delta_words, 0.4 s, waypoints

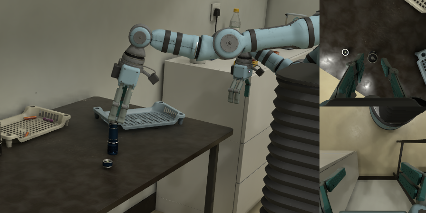R 358 561 2069, 0 100 0, -53 0 -85, 120. L -95 454 1455, -24 97 -1, -6 0 100, 44. Camera 1314, 2 28 96, 100 -6 0

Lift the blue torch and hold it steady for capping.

R right 0 L left 4 down 20 near 1 tipleft 2
